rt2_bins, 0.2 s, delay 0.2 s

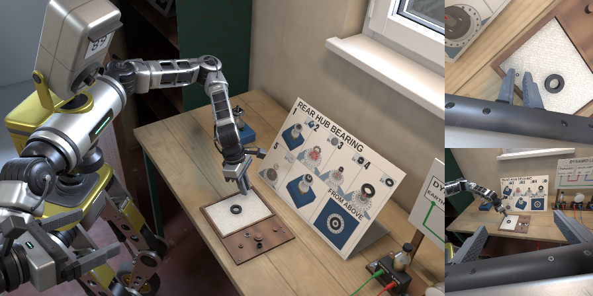R 321 -373 441, 47 84 -26, 88 -46 10, 110. L 463 175 42, 29 -4 -96, -13 -99 0, 15. Base. Camera 664 -742 1019, -22 73 -65, 96 29 0

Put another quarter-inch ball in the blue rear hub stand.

0 128 128 128 128 128 128 0 129 128 124 128 127 128 221 128 128 128
